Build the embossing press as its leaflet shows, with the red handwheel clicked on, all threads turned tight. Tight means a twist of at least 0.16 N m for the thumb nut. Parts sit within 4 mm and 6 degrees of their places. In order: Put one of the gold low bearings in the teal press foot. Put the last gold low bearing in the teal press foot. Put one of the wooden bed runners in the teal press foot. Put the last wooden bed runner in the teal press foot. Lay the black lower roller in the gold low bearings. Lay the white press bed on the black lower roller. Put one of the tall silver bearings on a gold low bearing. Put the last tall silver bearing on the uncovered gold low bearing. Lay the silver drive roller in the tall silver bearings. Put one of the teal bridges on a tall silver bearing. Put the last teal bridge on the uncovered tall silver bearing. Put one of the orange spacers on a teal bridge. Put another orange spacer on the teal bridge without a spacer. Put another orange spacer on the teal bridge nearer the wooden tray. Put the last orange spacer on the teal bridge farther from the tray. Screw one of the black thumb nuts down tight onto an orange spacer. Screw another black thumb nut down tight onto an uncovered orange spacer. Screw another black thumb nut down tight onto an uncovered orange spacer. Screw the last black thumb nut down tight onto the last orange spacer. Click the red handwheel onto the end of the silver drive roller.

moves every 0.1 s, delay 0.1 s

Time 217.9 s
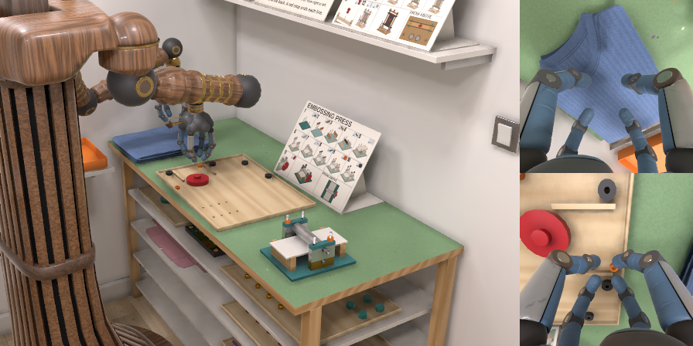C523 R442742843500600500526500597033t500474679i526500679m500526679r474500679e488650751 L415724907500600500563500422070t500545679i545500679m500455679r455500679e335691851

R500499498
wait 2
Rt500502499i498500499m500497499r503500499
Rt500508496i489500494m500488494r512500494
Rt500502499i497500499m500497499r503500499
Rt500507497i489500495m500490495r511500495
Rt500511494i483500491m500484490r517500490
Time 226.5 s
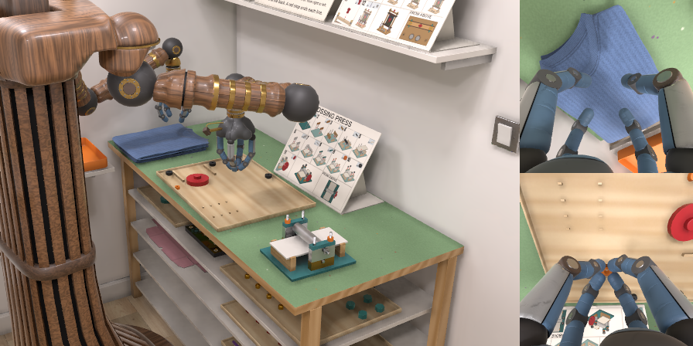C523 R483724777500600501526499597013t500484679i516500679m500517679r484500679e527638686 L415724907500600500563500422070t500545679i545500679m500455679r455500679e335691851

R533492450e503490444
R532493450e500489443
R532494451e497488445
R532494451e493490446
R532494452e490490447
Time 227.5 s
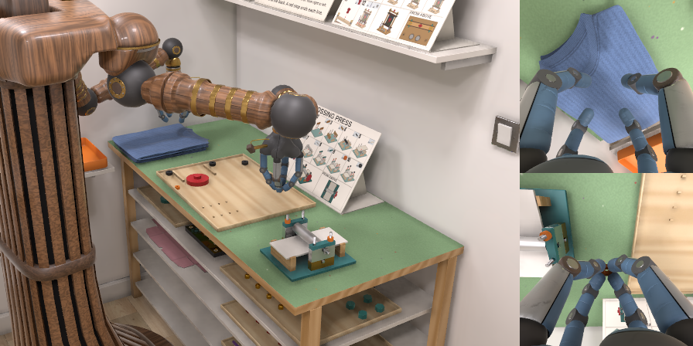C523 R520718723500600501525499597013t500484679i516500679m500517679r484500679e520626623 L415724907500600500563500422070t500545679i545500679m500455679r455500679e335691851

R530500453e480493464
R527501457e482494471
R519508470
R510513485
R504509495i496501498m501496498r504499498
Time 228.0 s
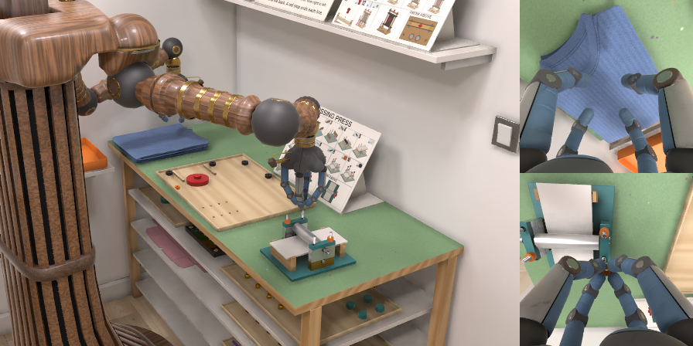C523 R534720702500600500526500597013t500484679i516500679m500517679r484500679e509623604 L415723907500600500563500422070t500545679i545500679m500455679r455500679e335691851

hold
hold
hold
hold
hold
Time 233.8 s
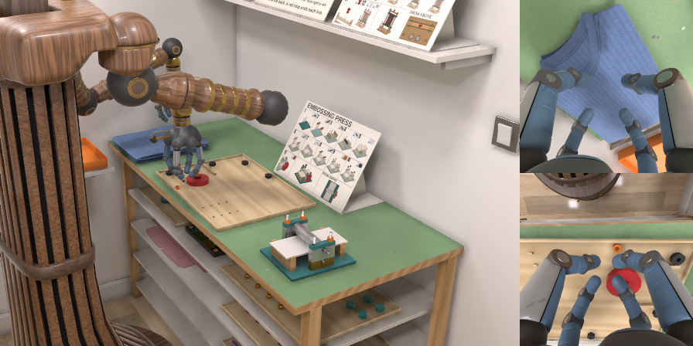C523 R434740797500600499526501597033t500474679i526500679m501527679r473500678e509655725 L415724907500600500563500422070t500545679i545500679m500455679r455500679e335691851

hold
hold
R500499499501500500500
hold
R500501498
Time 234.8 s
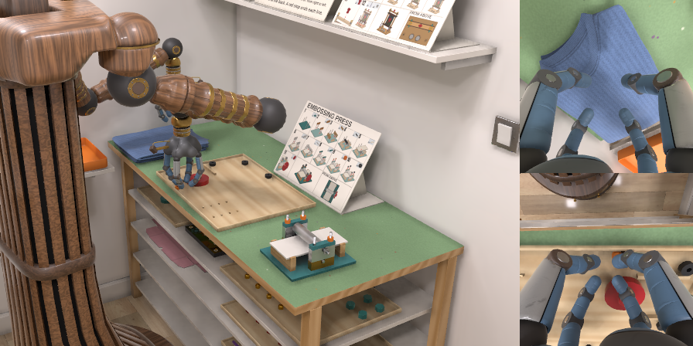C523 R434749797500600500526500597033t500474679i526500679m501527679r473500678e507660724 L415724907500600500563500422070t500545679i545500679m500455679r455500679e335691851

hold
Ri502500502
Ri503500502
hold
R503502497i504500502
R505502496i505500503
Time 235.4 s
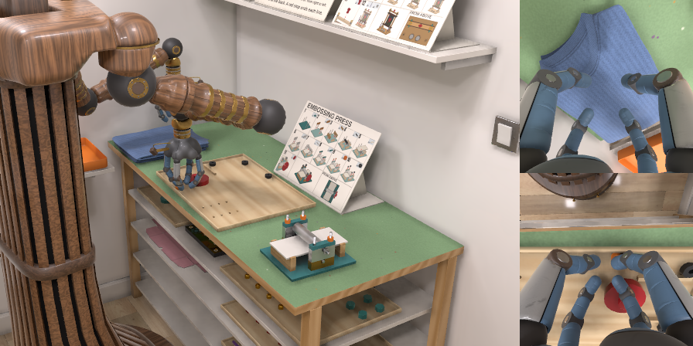C523 R434750797500600500526500597033t500474679i524500677m501527679r473500678e507662724 L415724907500600500563500422070t500545679i545500679m500455679r455500679e335691851

R506502495e503497498
R506502495i505500503
R506502495i505500503
R506503495i505500503
R506503495
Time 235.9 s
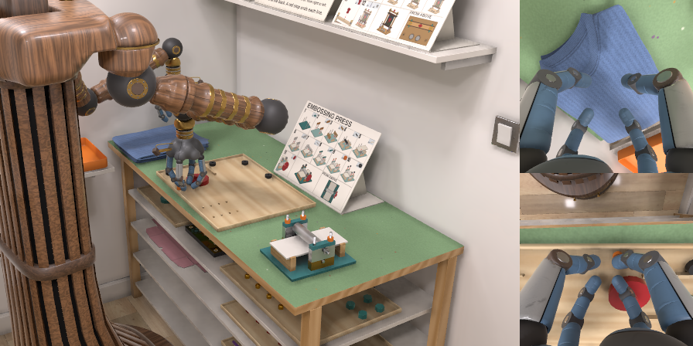C523 R437749796499600501526500597033t500474679i526500678m501527679r473500678e509661722 L415724907500600500563500422070t500545679i545500679m500455679r455500679e335691851

R506503495i505499503
R507503494
R507503494i505499503
R506503495
R506503495
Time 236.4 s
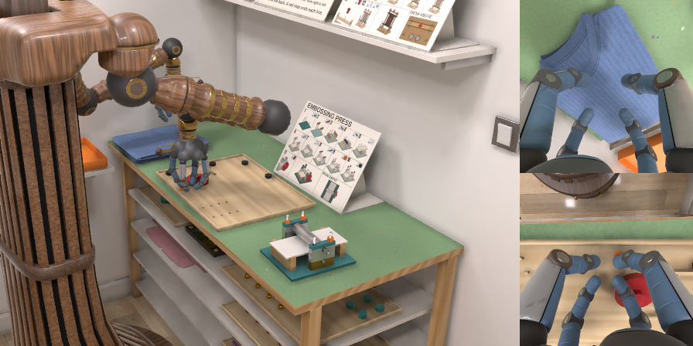C523 R440749794499600501526499597033t500474679i527501679m501527679r473500678e510660718 L415724907500600500563500422070t500545679i545500679m500455679r455500679e335691851

R506503495i504498503
R507503495
R507504494i503498502
R507504494
R507504495i502498502
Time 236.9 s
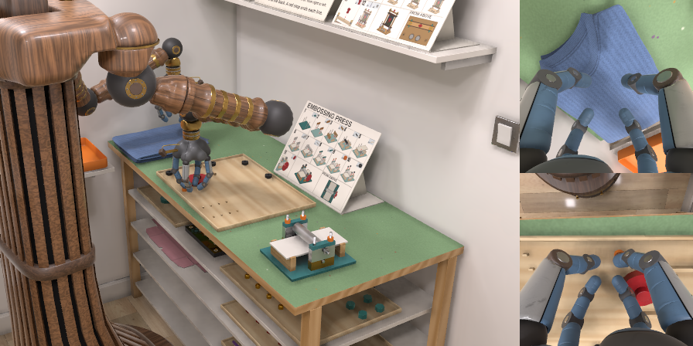C523 R442749792499600501526499597033t500474679i528500680m501527679r473500678e512660716 L415724907500600500563500422070t500545679i545500679m500455679r455500679e335691851

R506504495
R504504496i501499501
hold
hold
hold
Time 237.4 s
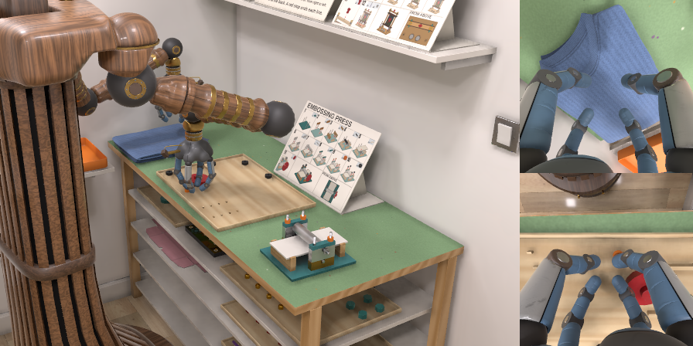C523 R444749791499600501526500597033t500474679i526500679m501527679r473500678e513660714 L415724907500600500563500422070t500545679i545500679m500455679r455500679e335691851

R501502498
R501500498
R497491499i504500503e500492506
R493481501
R485482504i500500499
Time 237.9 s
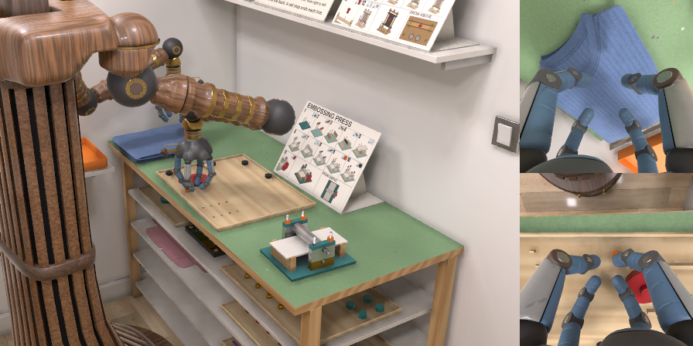C523 R444747791500600500526500597033t500474679i528499681m501527679r473500678e513659715 L415724907500600500563500422070t500545679i545500679m500455679r455500679e335691851

R479490504i498501498
R486496502i498501498
hold
hold
hold
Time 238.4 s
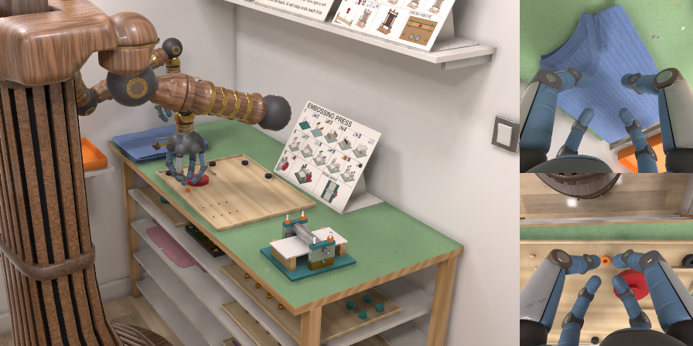C523 R438743793500600500526500597033t500474679i527500679m501527679r473500678e511657720 L415724907500600500563500422070t500545679i545500679m500455679r455500679e335691851

hold
hold
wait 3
Ri499500500m499499500r501500500
Rt500503499i494500498m499495498r505500498
Rt500502500i498500500m500499500r501500500
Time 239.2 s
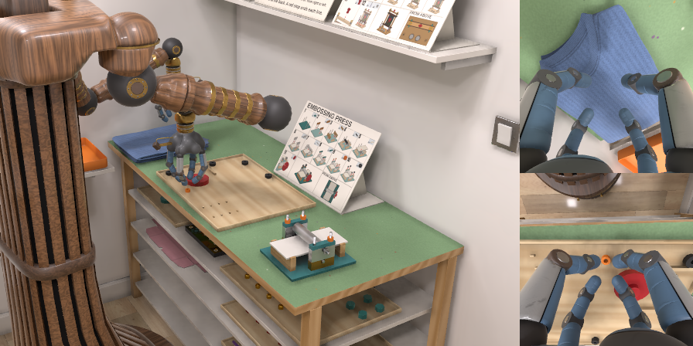C523 R438743793500600500526500597033t500474679i526500679m500526678r474500678e511657720 L415724907500600500563500422070t500545679i545500679m500455679r455500679e335691851

Rt500501499i498500499m500498499r502500499
Rt500504498i494500497m500494497r506500497
Rt500500501i499500500m500500501r500499500
R500505498t500503500i496500499m500497499r503500499
R500515498t500505498i493500497m500494497r506500497
R500521498t500499500i503500501m500502501r498500502e497509499
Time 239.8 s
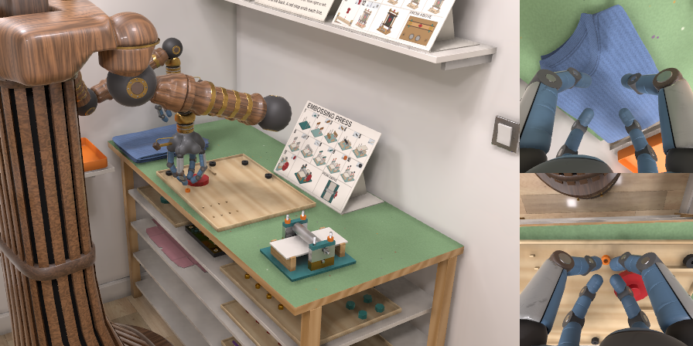C523 R438744793500600500526500597026t500477678i521500677m500522677r478500677e510658720 L415724907500600500563500422070t500545679i545500679m500455679r455500679e335691851

R500520498t500497502i506500503e497508499
R500513498e498506499
R500505498
Rm500501501
Rt500498501
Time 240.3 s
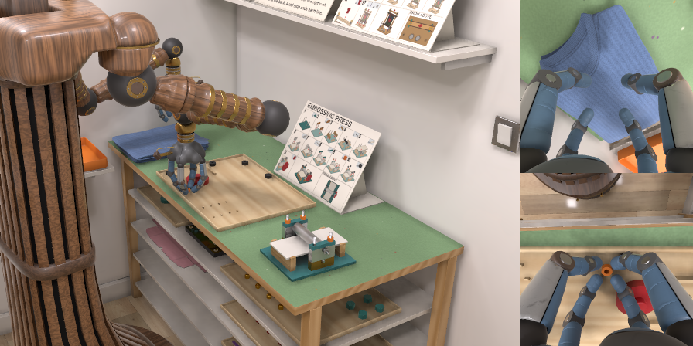C523 R438752793500600500526500597027t500477678i523500678m500524678r477500678e509661719 L415724907500600500563500422070t500545679i545500679m500455679r455500679e335691851

Rr499500501
Rt500504500i496500500m500496500r504500500
hold
Rt500505500i495500500m500495500r505500500
Rt500504500i496500500m500496500r505500500
Rt500504500i496500500m500496500r504500500
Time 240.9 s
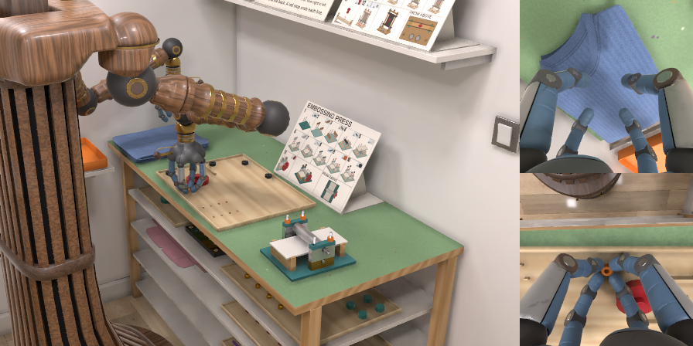C523 R438752793500600500526500597018t500482679i519500679m500519679r481500679e509661719 L415724907500600500563500422070t500545679i545500679m500455679r455500679e335691851

Rt500504500i496500500m500495500r505500500
Rt500500501i500500501m500495500r500500501
Rt500502499i497500498m500497498r503500498
Rt500502498
hold
hold
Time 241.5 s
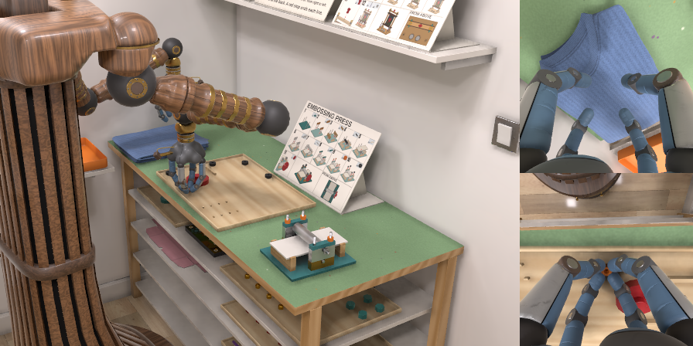C523 R438752793500600500526500597013t500484679i517500679m500517679r484500679e509661719 L415724907500600500563500422070t500545679i545500679m500455679r455500679e335691851

hold
R500496499
R500486499
R501475497
R503467494e508483498
R509467486e513481489
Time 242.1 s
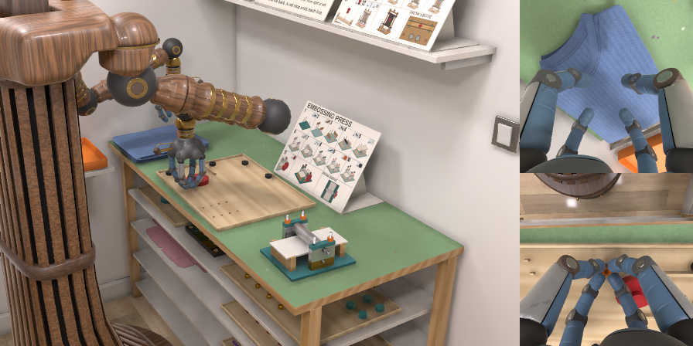C523 R438746792500600500526500597013t500484678i517500678m500517678r484500678e511659719 L415724907500600500563500422070t500545679i545500679m500455679r455500679e335691851

R519471474e518483474
R528479464e522485460
R532487457e522487451
R534491454e520488446
R535491454e517487443
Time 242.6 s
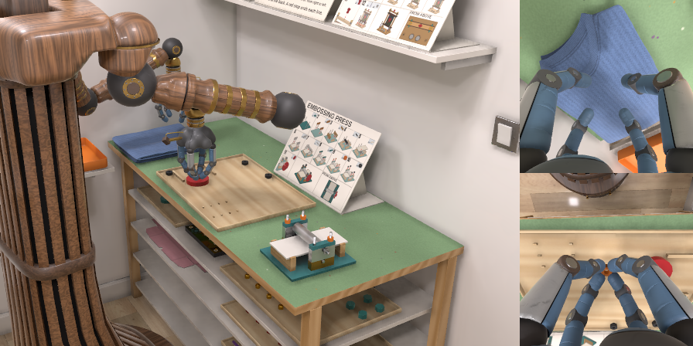C523 R450732777500600501526499597013t500484678i517500678m500517678r484500678e521650702 L415724907500600500563500422070t500545679i545500679m500455679r455500679e335691851

R534491455e513487442
R534491455e510484440
R535492454e506482438
R535492454e502481437
R535492454e497481438
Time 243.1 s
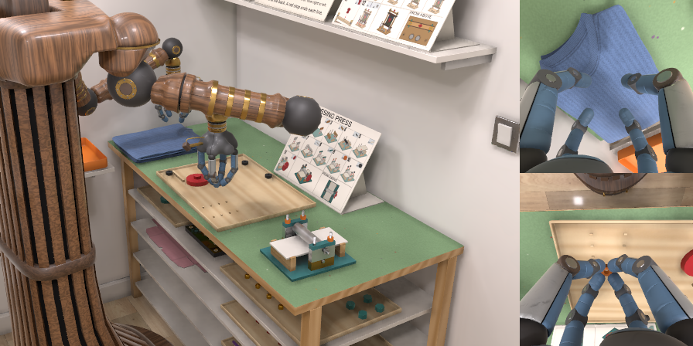C523 R470728752500600501526499597013t500484678i517500678m500517678r484500678e528641667 L415724907500600500563500422070t500545679i545500679m500455679r455500679e335691851

R535491454e493479438
R534491455e489478440
R534492455e485477442
R534492455
R534492455
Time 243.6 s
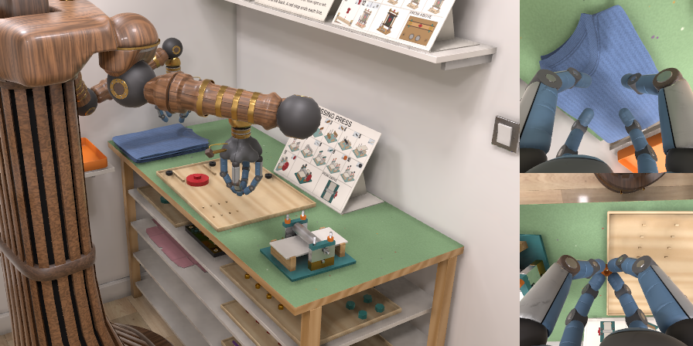C523 R489723727500600501526499597013t500484678i517500678m500517678r484500678e522629631 L415724907500600500563500422070t500545679i545500679m500455679r455500679e335691851

R534493455
R535494455e474481454
R535495455e473480460
R534495455
R534496455
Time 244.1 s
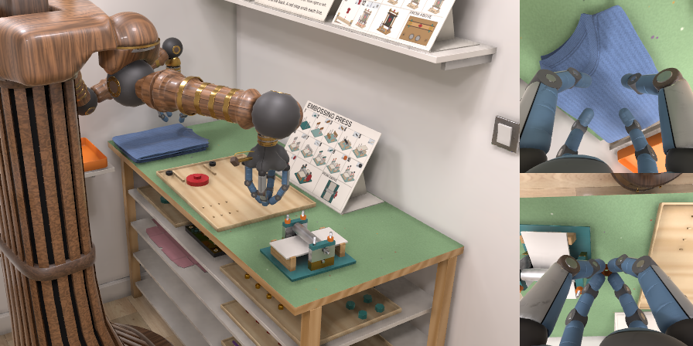C523 R509719702500600501526499597013t500484678i517500678m500517678r484500678e507618602 L415723907500600500563500422070t500545679i545500679m500455679r455500679e335691851

R534497455
R534498455e476491477
R535498455e478491480
R533499456e481493484
R532499457e484496487
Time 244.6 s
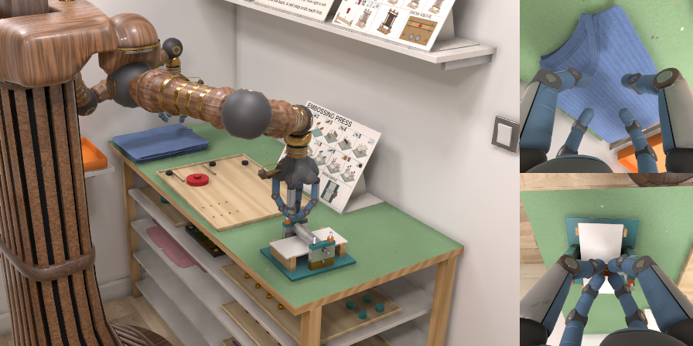C523 R529718677500600501526499597013t500484678i517500678m500517678r484500678e492613585 L415724907500600500563500422070t500545679i545500679m500455679r455500679e335691851

R525504466e491501493
R515511480
R506512491
R501506497
hold
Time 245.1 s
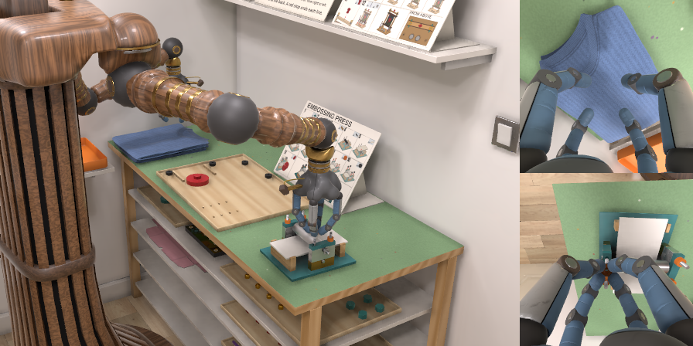C523 R541722662500600501526499597013t500484678i517500678m500517678r484500678e486614581 L415723907500600500563500422070t500545679i545500679m500455679r455500679e335691851

hold
hold
hold
R499499501
hold
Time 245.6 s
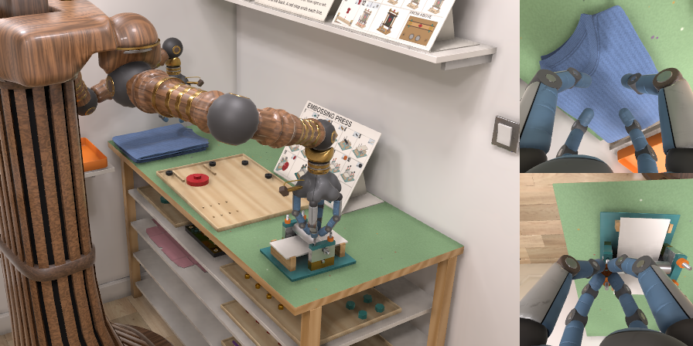C523 R541722662500600500526500597013t500484678i517500678m500517678r484500678e486614581 L415723907500600500563500422070t500545679i545500679m500455679r455500679e335691851

R498498501
hold
R499499500
hold
R499501500
R499504500
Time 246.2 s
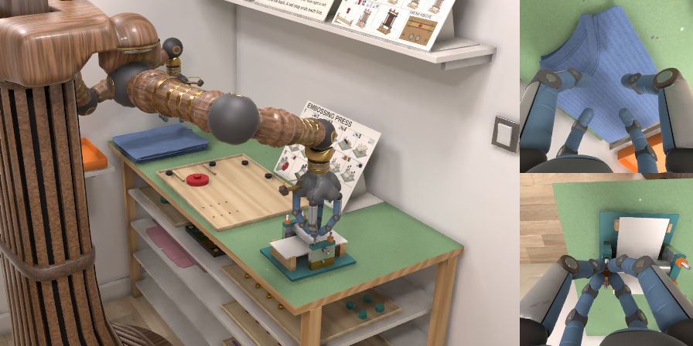C523 R541722662500600500526500597013t500484678i517500678m500517678r484500678e486614581 L415723907500600500563500422070t500545679i545500679m500455679r455500679e335691851

R499506500
R499507500
R499505500
hold
hold
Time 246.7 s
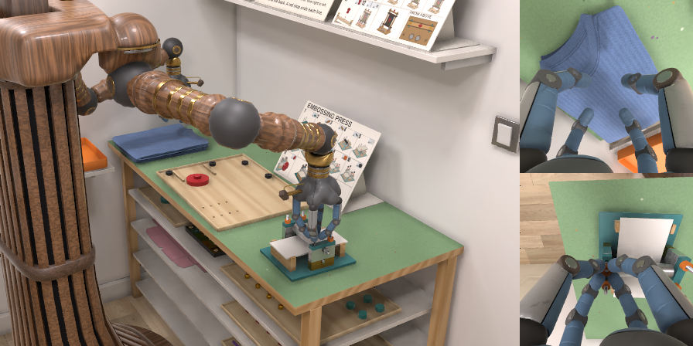C523 R541726662500600500526500597013t500484678i517500678m500517678r484500678e487616581 L415723907500600500563500422070t500545679i545500679m500455679r455500679e335691851

hold
R499505500t500504498i493500497m500493497r507500497
R498511500t500507496i489500494m500489494r511500494
R499512500
R499509499500500500500t500507496
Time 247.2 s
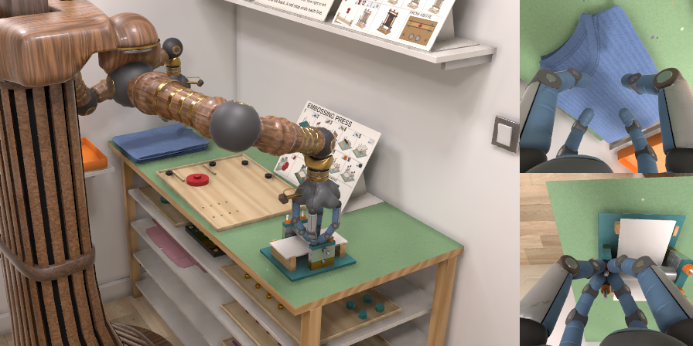C523 R540729662500600500526500597012t500485678i516500678m500516678r484500678e487618581 L415724907500600500563500422070t500545679i545500679m500455679r455500679e335691851

R499504499
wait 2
R499499500t500505497i492500496m500493496r507500496
R499498500t500502499i497500499m500498499r503500499
R499497500t500499500i501500500m500501500r499500500
R499495499t500499500i501500500m500501500r499500500
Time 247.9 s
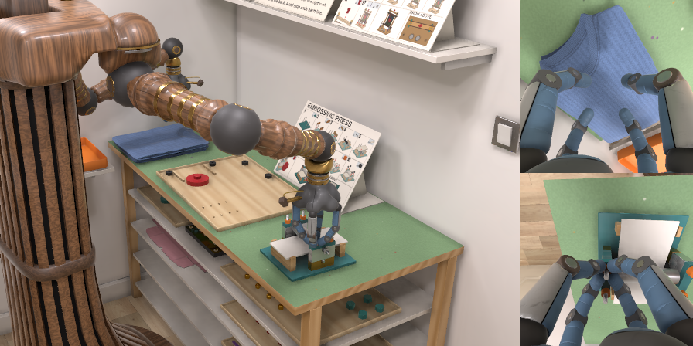C523 R541730662500600500526500597012t500484678i516500678m500516678r484500678e487620582 L415724907500600500563500422070t500545679i545500679m500455679r455500679e335691851

R499487499t500498500i502500500m500502500r498500500e501489501
R498478502t500498500i502500500m500502500r498500500
R495472513t500494500i506500500m500506500r494500500
R492473526t500491500i509500500m500509500r491500500
R489483540t500492500i508500500r491500500e523494520
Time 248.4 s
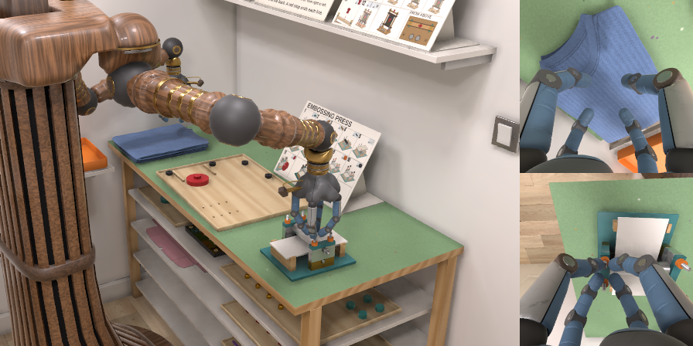C523 R540722664500600500526500597020t500481678i519500678m500520678r481500678e487614582 L415723907500600500563500422070t500545679i545500679m500455679r455500679e335691851

R485495552t500495501i506500501m500505501r494500501e533501530
R484500556m500503501e536505535
R484500556
R484501555t500499500
R483501555e532511542
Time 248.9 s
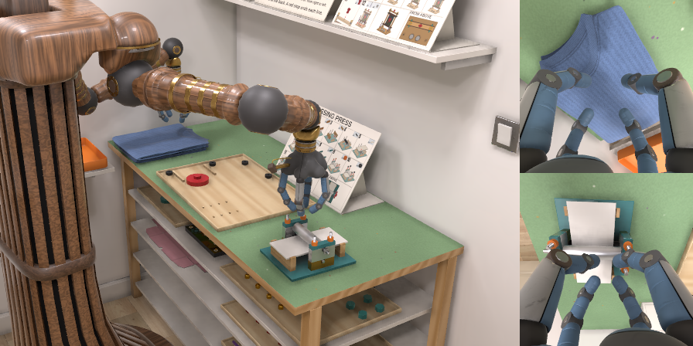C523 R533718692500600500526500597036t500472679i528500679m500528679r472500679e503614597 L415724907500600500563500422070t500545679i545500679m500455679r455500679e335691851

R483502555e531510546
R484502556e530511550 Le502501501
R484502556e528512552
R484504555e524512554
R484505555e521513555 Le502500500
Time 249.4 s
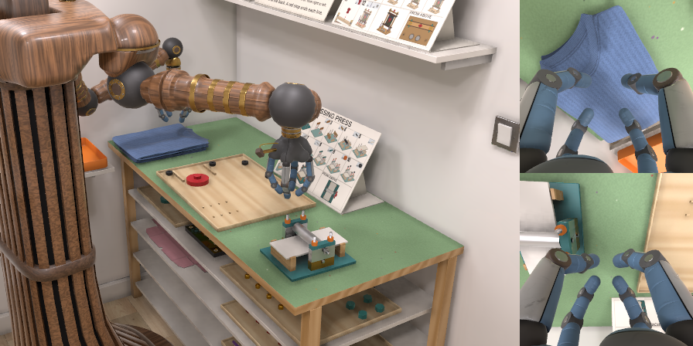C523 R524719724500600500526500597037t500472679i528500679m500528679r472500679e520620623 L415723907500600500563500422070t500545679i545500679m500455679r455500679e335691851

R484505555e517514556
R484505554e513514557
R484506554e510513557
R484506555e507512558
R484506555e503513559
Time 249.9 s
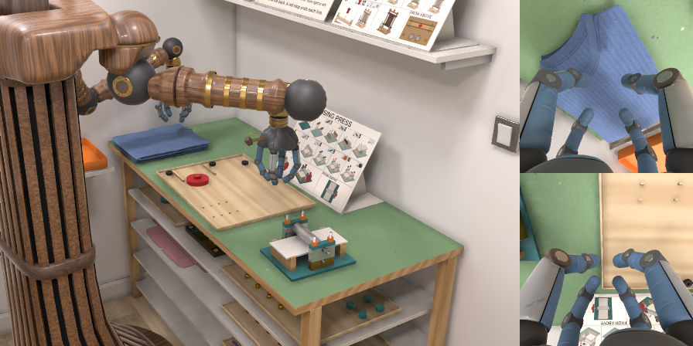C523 R515723755500600499526501597037t500472679i528500679m500528679r472500679e529626655 L415724907500600500563500422070t500545679i545500679m500455679r455500679e335691850

R485505554e500510556
R485506554e496512558
R484506554e493512556
R484506554e490509555
R485506554e487508554
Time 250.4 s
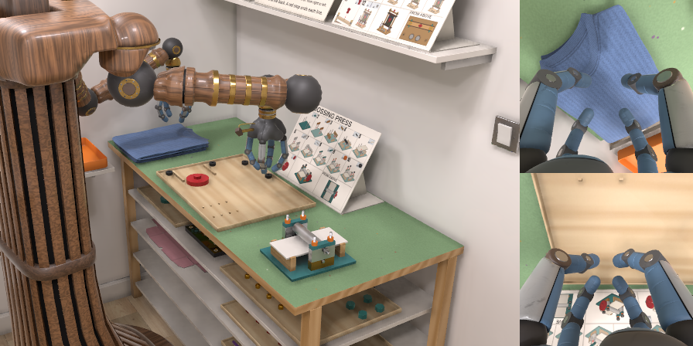C523 R507727786499600499526501597037t500472679i528500679m500528679r472500679e528632687 L415724907500600500563500422070t500545679i545500679m500455679r455500679e335691850

R485505554e483510555
R485505554e480510553
R485506554e476510554
R486505554e473509552
R486505554e469508552
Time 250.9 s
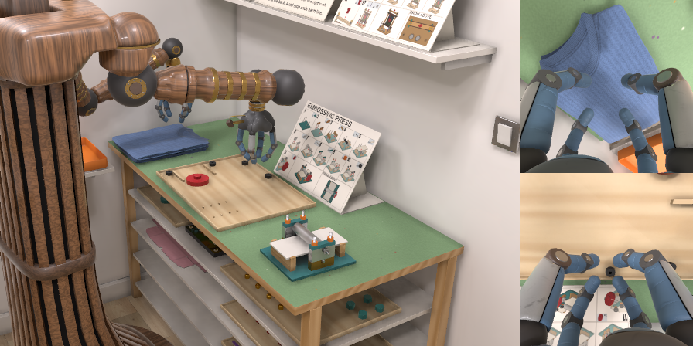C523 R498731818499600499526501597037t500472679i528500679m500528679r472500679e517636718 L415724907500600500563500422070t500545679i545500679m500455679r455500679e335691850

R486506554e464508553
R486506553e459509553
R487509550e455511549
R488514543e453514545
R493519526e464514530
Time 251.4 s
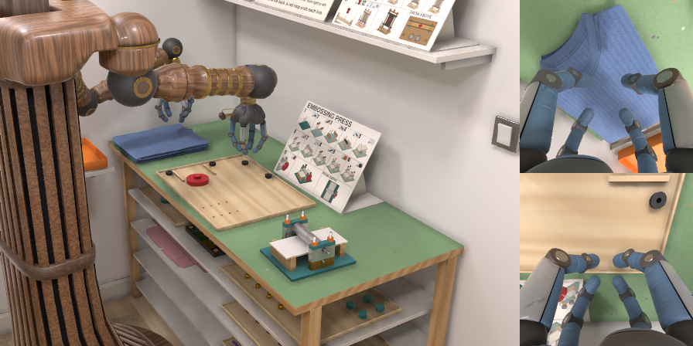C523 R490734846499600499526502597037t500472679i528500679m500528679r472500679e496641747 L415724907500600500563500422070t500545679i545500679m500455679r455500679e335691850

R498519511
R502511501
R502502498
hold
hold
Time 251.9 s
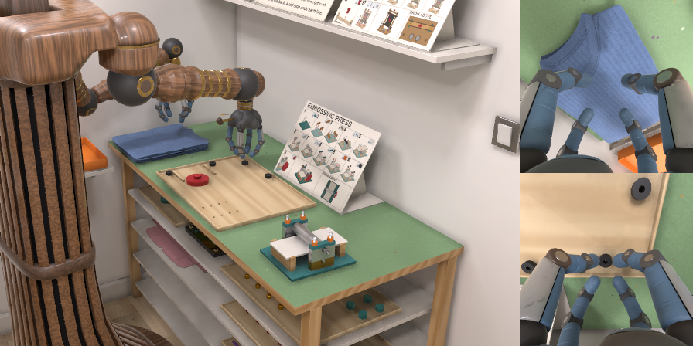C523 R488743856500600500526500597037t500472679i528500679m500528679r472500679e486645754 L415724907500600500563500422070t500545679i545500679m500455679r455500679e335691850

hold
hold
R500499497
R501498497
R501498497
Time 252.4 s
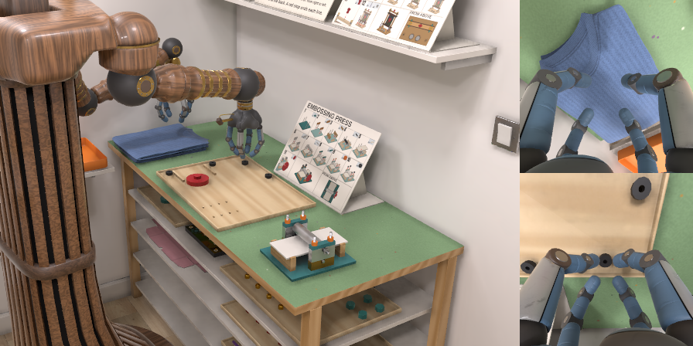C523 R488743856500600500526500597037t500472679i528500679m500528679r472500679e487645754 L415724907500600500563500422070t500545679i545500679m500455679r455500679e335691850

hold
hold
R499510498
R499521498
R499523498
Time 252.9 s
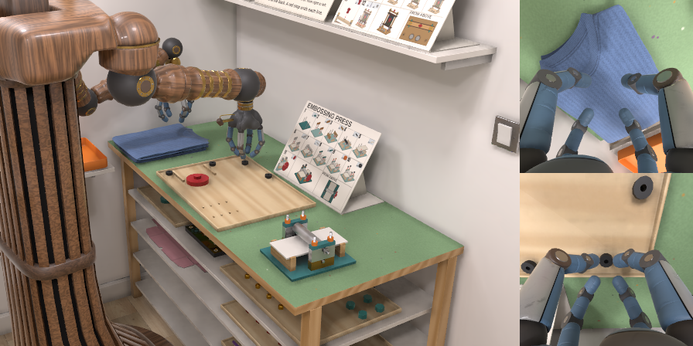C523 R488744856500600500526500597037t500472679i528500679m500528679r472500679e487646754 L415724907500600500563500422070t500545679i545500679m500455679r455500679e335691850

R499518498
R499509498
hold
R500503497
Ri501500500r499500500
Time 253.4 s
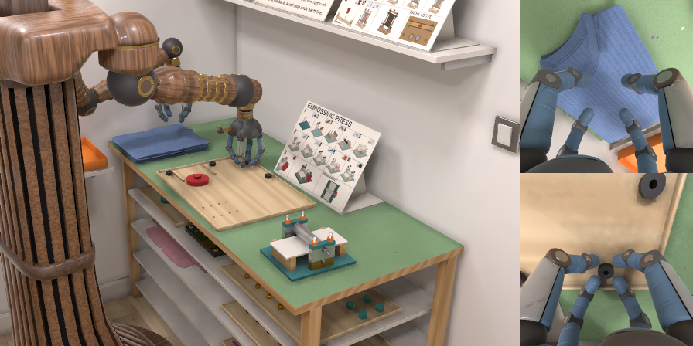C523 R488752856500600500526500597036t500472679i527500679m500528679r473500679e483651755 L415724907500600500563500422070t500545679i545500679m500455679r455500679e335691850

Rt500502500i498500500m500498500r502500500
Rt500504500i496500500m500496500r504500500
hold
Rt500504500i496500500m500496500r504500500
R499503498t500504500i496500500m500496500r504500500
Rt500504500i496500500m500496500r504500500
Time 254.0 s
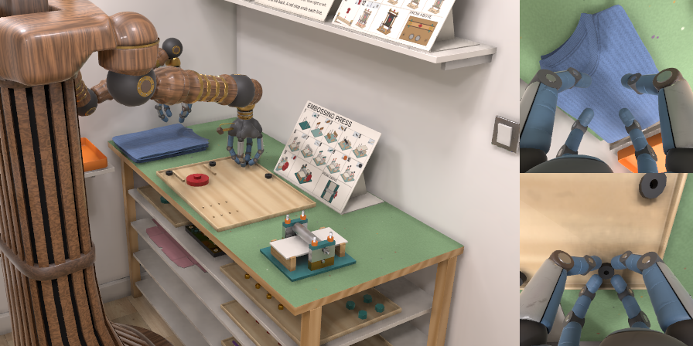C523 R488752856500600500526500597028t500476678i523500679m500524679r477500678e483651755 L415724907500600500563500422070t500545679i545500679m500455679r455500679e335691850

Rt500504500i496500500m500496500r504500500
Rt500499500i499500500m500499500r501500500
Rt500503498i495500497m500495497r505500497
Rt500504497i493500496m500493496r507500496
hold
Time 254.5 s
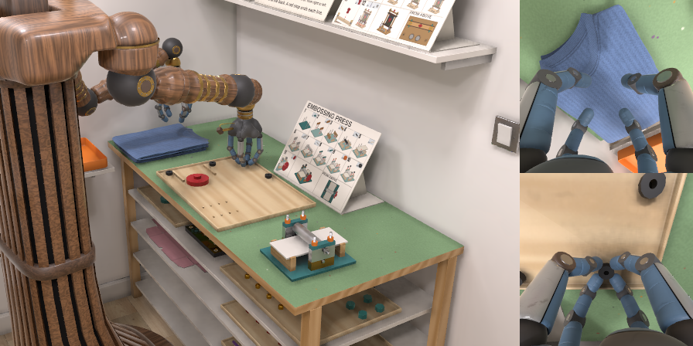C523 R488752856500600500526500597023t500479678i521500678m500521678r479500678e483651755 L415724907500600500563500422070t500545679i545500679m500455679r455500679e335691850

hold
R500499498m500495498
R500491497
R500479497e505488501
R501468494500499500500e511481497
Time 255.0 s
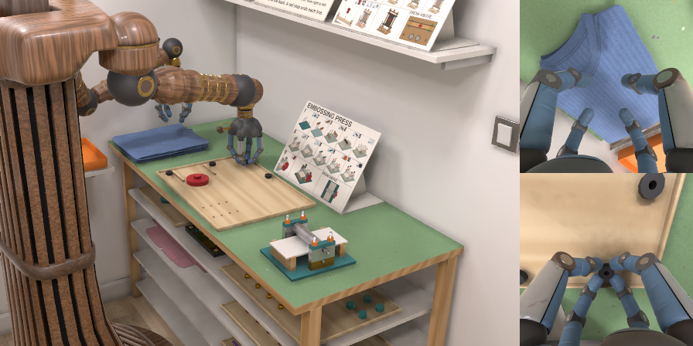C523 R488750856500600500526500597022t500479678i521500678m500521678r479500678e484650755 L415724907500600500563500422070t500545679i545500679m500455679r455500679e335691850

R502463488500496500500e518481491
R508468473500491500500e530484477
R514476459500486501500e537489467
R518484449499482501500e538491458
R519490444499480501500e536493455
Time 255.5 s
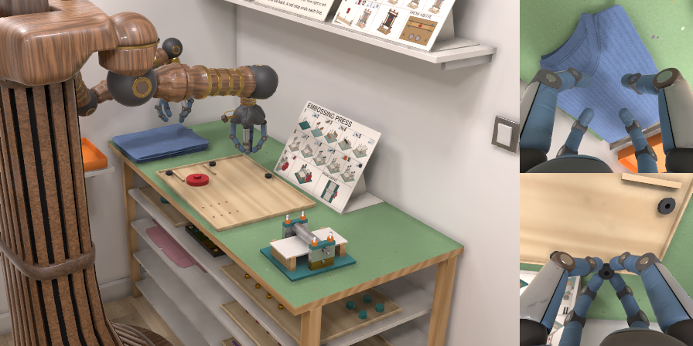C523 R492734842501600501509499600022t500479678i521500678m500521678r479500678e501640742 L415724907500600500563500422070t500545679i545500679m500455679r455500679e335691850

R519493443499480501500e533494452
R519492443499480501500e528495454
R518492443498479501500t500503499i494501497m499494497r506499497e524494454
R519492443499479501500e522493451
R519493443499480501500e519492450
